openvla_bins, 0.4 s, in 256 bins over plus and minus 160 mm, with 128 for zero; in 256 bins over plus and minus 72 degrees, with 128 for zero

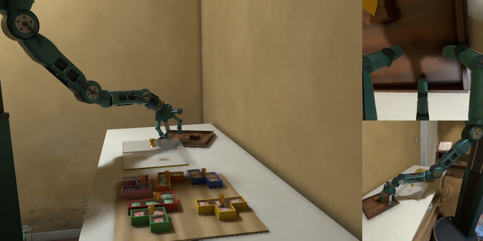R -45 72 1702, 30 90 32, -81 42 -40, 70, tips 0 -44 152, 37 21 152, -37 21 152. Base. Camera 1214, -3 -98 -18

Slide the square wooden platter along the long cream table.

117 132 126 128 127 127 121 128 128 128 128 128 128 128 128 128 128 128 128
